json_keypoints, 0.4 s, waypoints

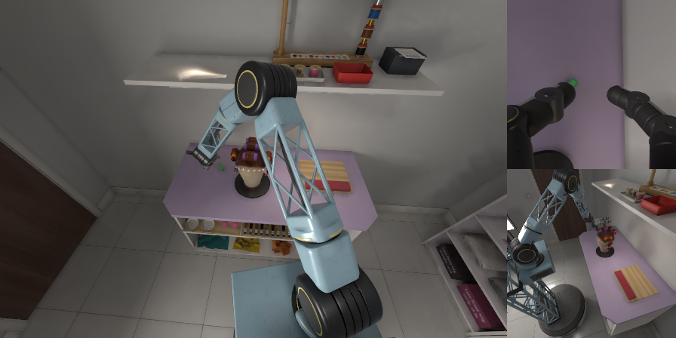R 842 322 167, 70 5 -71, 69 -29 66, 35, tips 0 -30 176, 30 124 157, 0 28 178, -30 125 157. Base. Camera 17 191 937, 66 -10 -74, -15 -99 0
{"arm": {"points": [757.1, 316.0, 251.8, 822.7, 330.3, 148.7, 860.5, 314.2, 185.1], "thumb": [0.0, -30.3, 175.8], "index": [30.3, 124.4, 157.2], "middle": [0.0, 27.9, 178.0], "ring": [-30.3, 124.5, 157.0]}, "base": [0.0, 0.0, 0.000]}

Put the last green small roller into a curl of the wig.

{"arm": {"points": [801.4, 290.1, 237.6, 848.0, 303.9, 124.5, 885.2, 272.1, 149.3], "thumb": [0.0, -30.3, 175.7], "index": [30.3, 123.7, 157.4]}, "base": [0.1, 0.0, 0.001]}
